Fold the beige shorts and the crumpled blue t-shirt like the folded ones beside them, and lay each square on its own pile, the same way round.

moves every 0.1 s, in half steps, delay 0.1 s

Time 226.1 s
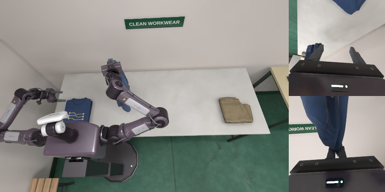C564 R437684404475534591404499473008e509699313 L317777388550582529450500586080e256730299

L520516499501504496503
L530526502501506493500
L539534504502508491506
L549544505503510490500
L559552505505512488503
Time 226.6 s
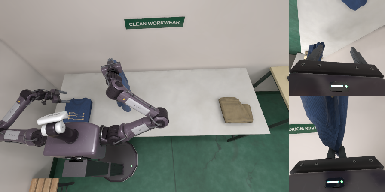C564 R437684404475534591404499473008e509699313 L324784390556578527455502589086e256730301

L561556505505512488500
L560556507505512485503e508486543
L560556507505512485500e510490553
L559556508505512488503e512500560
L561558505503514487500
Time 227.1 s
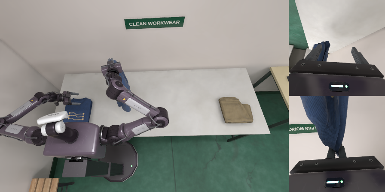C564 R437684404475534591404499473008e510699313 L341800392568570522466503594094e257727312

L560556507505514485503
L560556507505512485500
L560556507505512485503
L559556505506512487500
L560556504505512488503
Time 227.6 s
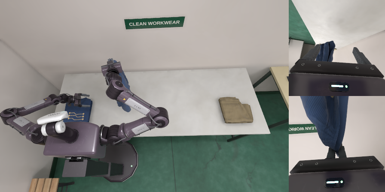C564 R437684404475534591404499473008e510699313 L358817395579559515479504598100e264732330

L560556507503512487500
L560556507505512485503
R500498497 L559556505505512485500e555548555
L556554506505512488500e557552547
L549546505503510490500e552552534
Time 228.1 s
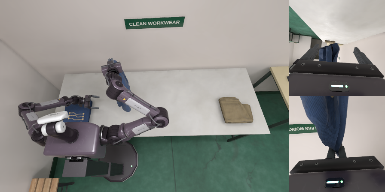C564 R437684404475534591404499473008e509699313 L375833397587548506492502600106e276744346

L538538501502508491503
L528528501502506494500
L518518500504504495500
L508508499503502497500
hold
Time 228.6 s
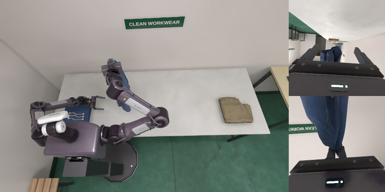C564 R437684404475534591404499473008e510699313 L384842398591542501499500600109e287755352

hold
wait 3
L497498497
L496498499
hold
hold
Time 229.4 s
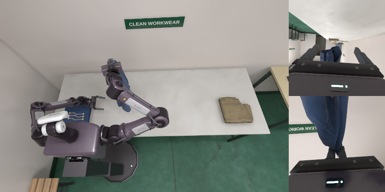C564 R437684404475534591404499473008e510699313 L383842398591542501499500600109e287755352

hold
L505498497
L513498498500500497497
L518498500500500494500
L524498500500500494500
L531498500500500494500
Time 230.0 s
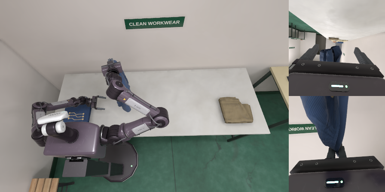C564 R437684404475534591404499473008e510699313 L387842398592540501499500600108e288757352

L536496502501500493492
L540496500501500490500
L541496501501500490496
L541496501501500490500
L541496501501500490496
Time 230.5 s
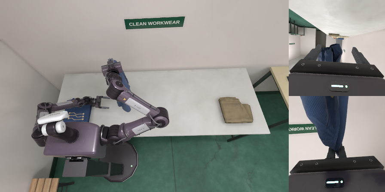C564 R437684404475534591404499473008e509699313 L398841399595532501499500600094e294762353

L540498500499500492500
L540496500499500492496
L541498498501500490500
L541496498502500491500
L541498498501500493500
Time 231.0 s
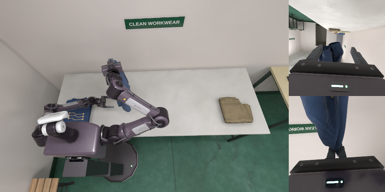C564 R437684404475534591404499473008e509699313 L409841400597523500500500600086e303769354

L540496500
L538498499
L540498500e538506509
L540500500e538506509
L539500497e537508506
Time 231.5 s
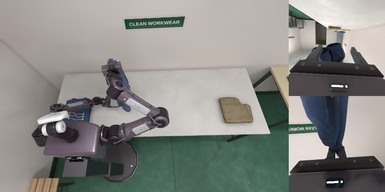C564 R437684404475534591404499473008e510699313 L421841400598521500500500600086e312773355

L537498497e534508503
L535498499e536508502
L531500498e531508500
L524498497e526506501
L515498497e521504500
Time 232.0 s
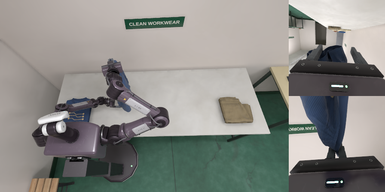C564 R437684404475534591404499473008e509699313 L432841400598521500500500600086e320775356

L510498498e518504500
L505500497e511504499
Le507502501
hold
L497496497
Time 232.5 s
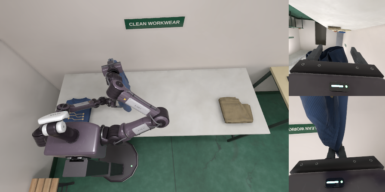C564 R437684404475534591404499473008e509699313 L434841400598521500500500600086e323775356

hold
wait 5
L497498497500500500473
hold
hold
hold
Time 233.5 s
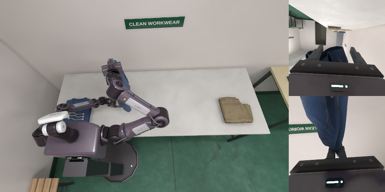C564 R437684404475534591404499473008e509699313 L434841400598521500500500600075e323775356

hold
hold
L498498496501500498475
hold
hold
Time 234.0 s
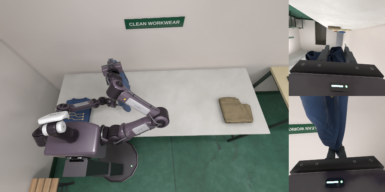C564 R437684404475534591404499473008e509699313 L434841400598521500500500600038e323775356

L498496499
L498496499500500500490
L498498499500500500490
L497498497500500500490
hold
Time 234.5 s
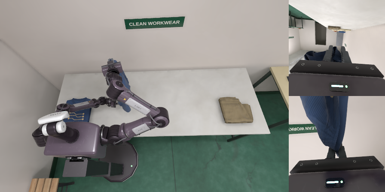C564 R437684404475534591404499473008e509699313 L434841401598521500500500600025e323775356

L497498497
hold
hold
hold
L497498497500500500493
L497498497500500500493
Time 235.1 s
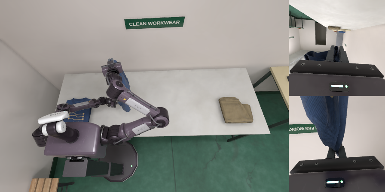C564 R437684404475534591404499473008e509699313 L434841400598521500500500600008e323775356

L497498497500500500495
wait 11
L498498496
hold
hold
hold
B500499500
B499496500
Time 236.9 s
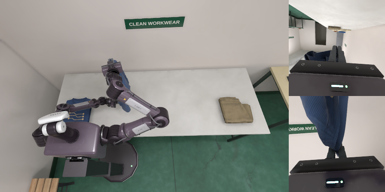C564 R437684404475534591404499473008e509699313 L434841400598521500500500600004e323775356

B498492500
B498487500
B497483500
B496478500
B495474500
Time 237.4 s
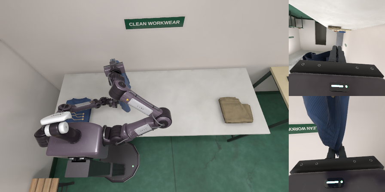C564 R442684403475534591404499473008e515699312 L439841399598521500500500600004e328775355

B495470500
B494466500
B493463500
B492460500
B492456500
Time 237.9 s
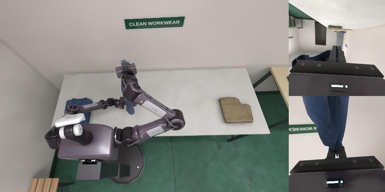C564 R460684400475534591404499473008e532699309 L457841396598521500500500600004e346775352

B492453500
B491451499
B491449499
B490446500
B490444500
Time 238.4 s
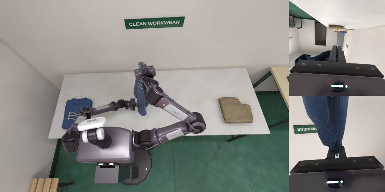C564 R487684395475534591404499474008e559699304 L484841391598521500500500600004e372775347

B490443500
B490442500
B489441500
B489440500
B489440500
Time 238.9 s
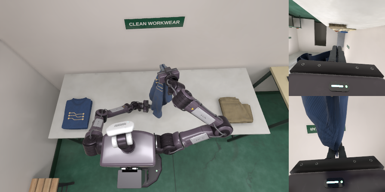C564 R519684390475534591404499473008e591699298 L516841386598521500500500600004e405775341

B489441500
B489442499
B489443499
B490443500
B490445500
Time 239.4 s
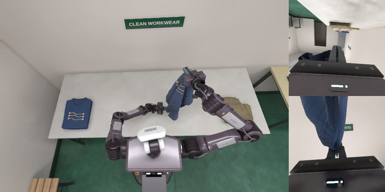C564 R553684383475534591404499474008e624699292 L549841380598521500500500600004e438775335

B490447500
B491450500
B492452500
B492455500
B492458500
